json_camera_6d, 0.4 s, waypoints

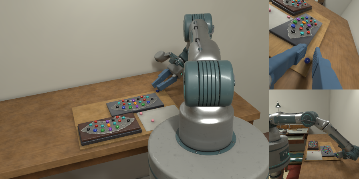R 101 -21 1541, -75 66 -6, -49 -48 72, 21. Base. Camera 755, -8 -88 -47
{"arm": {"position": [0.101, -0.021, 1.541], "rotation": [-0.448, -0.572, -0.687, -0.491, -0.484, 0.724], "gripper": 0.021}, "base": [0.000, 0.000, 0.000]}

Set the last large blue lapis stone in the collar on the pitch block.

{"arm": {"position": [0.103, -0.005, 1.552], "rotation": [-0.441, -0.574, -0.690, -0.490, -0.490, 0.721], "gripper": 0.021}, "base": [0.000, 0.000, 0.000]}
